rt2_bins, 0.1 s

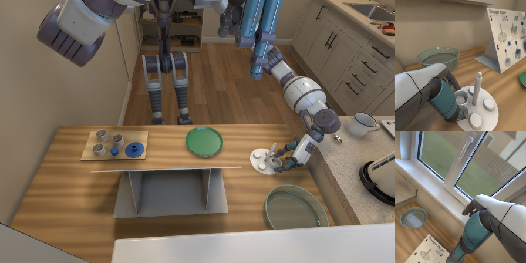R 766 5 602, 0 0 -100, 100 0 0, 83, tips 21 -14 152, 22 125 154, 9 55 93. L 723 345 37, -25 -42 -87, -86 52 0, 32, tips 22 -22 153, 22 -95 155, 9 -55 81. Base. Camera 1060 -165 761, -61 23 -76, 28 96 6

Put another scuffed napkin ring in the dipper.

0 128 128 128 128 128 128 76 128 128 128 128 128 128 128 128 128 128 128 135 128 128 128 157 128 130 128 128 126 128 128 128 130 128 128 128
